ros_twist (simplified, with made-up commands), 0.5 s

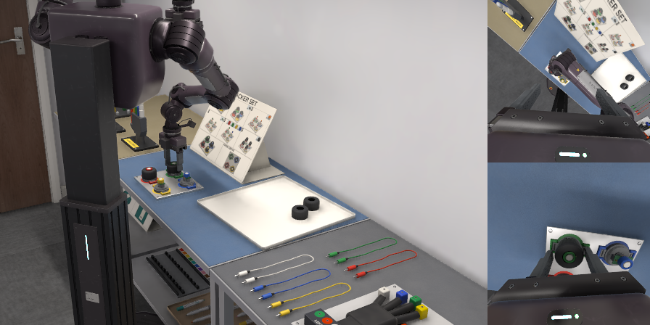R 430 6 46, 0 0 -100, -44 -90 0, 62. L 440 -49 501, 0 0 -100, 0 -100 0, 110. Base. Camera -1547 -992 971, 87 32 -38, 34 -94 0

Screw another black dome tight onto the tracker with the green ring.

right_twist: {linear: {x: -0.001, y: 0.000, z: 0.000}, angular: {x: -0.01, y: 0.00, z: 1.99}}
right_gripper: {position: 0.062}
left_twist: {linear: {x: 0.000, y: 0.000, z: 0.000}, angular: {x: 0.00, y: 0.00, z: 0.00}}
left_gripper: {position: 0.110}
cmd_vel: {linear: {x: 0.000, y: 0.000}, angular: {z: 0.000}}
